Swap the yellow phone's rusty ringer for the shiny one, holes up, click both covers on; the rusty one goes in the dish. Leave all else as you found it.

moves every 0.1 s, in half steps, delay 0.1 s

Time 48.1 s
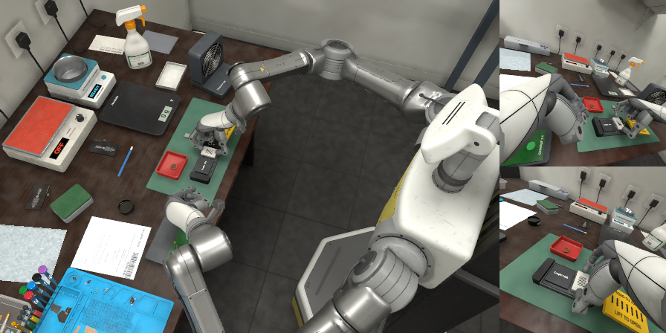C558 R473771429489595472405499531023t515523622i518575624m507549568r489547560e568739492 L466750385519557580597500476000t523452587i519448635m506453580r489456571e504773272

Rm500500501
R503500500497502503500
R504504502494502503500
R504508502
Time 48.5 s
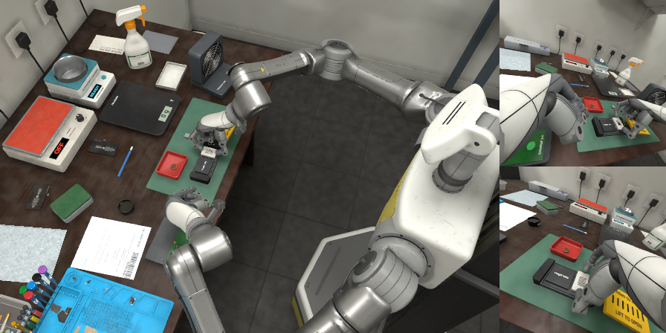C558 R473771429488595471405498532023t515523622i518575624m507549569r489546561e568739492 L466750385519557580597500476000t523452587i519448635m506453580r489456571e504773272

R503508500499502501500
R503506500
hold
hold
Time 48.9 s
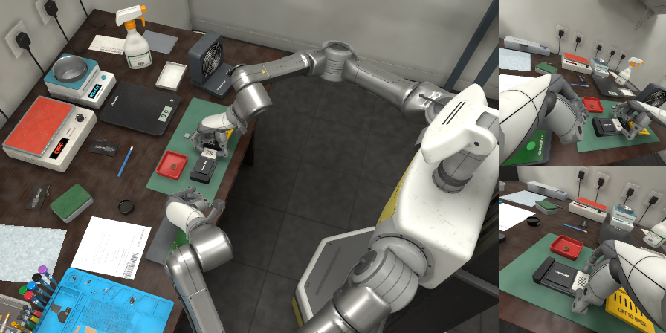C558 R473773429488594470406498533023t515523622i518575624m507549569r489546561e569741492 L466750385519557580597500476000t523452587i519448635m506453580r489456571e504773272

hold
Rt500503499i500497499
R501500501t500499500i500499500
Ri500501500
R503496500t500499500
R503482500t500499500i500502500
R496470501501500501500t500498500i500503500m500500501r500500501
